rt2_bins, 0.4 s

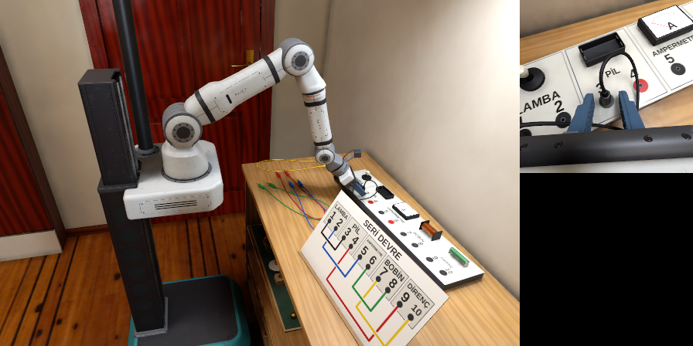R 706 -10 50, 69 -16 -71, -22 -98 1, 32. Base. Camera 85 -1037 817, 18 83 -53, 98 -20 2

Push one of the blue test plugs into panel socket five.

0 120 130 141 129 129 128 180 128 128 128
